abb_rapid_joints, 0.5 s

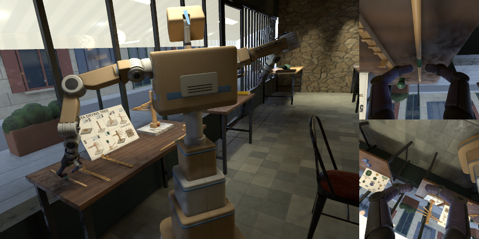R joints 63 125 -70 111 -49 25 -55, 243 -586 337, 53 16 -84, -72 60 -34, 23, tips 0 -20 130, 0 19 130. L joints 31 85 -145 81 44 -16 44, 62 692 40, 37 30 -88, -63 77 0, 23, tips 0 20 130, 0 -20 131. Torso joints 585. Base. Camera -1088 383 582, 93 -26 -28, -29 -95 -8
T_ROB_R: MoveAbsJ [63.4,124.9,-70.2,111.0,-49.0,25.4,-54.6], vmax, fine, tool0;
T_ROB_R: g_MoveTo 22.7;
T_ROB_R: Set_thumb [0.0,-20.1,130.0];
T_ROB_R: Set_index [0.0,19.2,130.4];
T_ROB_L: MoveAbsJ [31.4,85.0,-144.8,80.8,44.2,-16.1,43.5], vmax, fine, tool0;
T_ROB_L: g_MoveTo 22.9;
T_ROB_L: Set_thumb [0.0,19.9,129.8];
T_ROB_L: Set_index [0.0,-19.5,130.6];
Set_torso [585.4];
Set_base [0.0,0.0,0.0];

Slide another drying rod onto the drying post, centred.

T_ROB_R: g_MoveTo 22.6;
T_ROB_R: Set_thumb [0.0,-20.7,129.7];
T_ROB_R: Set_index [0.0,19.2,130.5];
T_ROB_L: MoveAbsJ [31.9,85.3,-144.5,81.1,43.5,-16.0,43.1], vmax, fine, tool0;
T_ROB_L: g_MoveTo 23.2;
T_ROB_L: Set_index [0.0,-19.5,130.5];
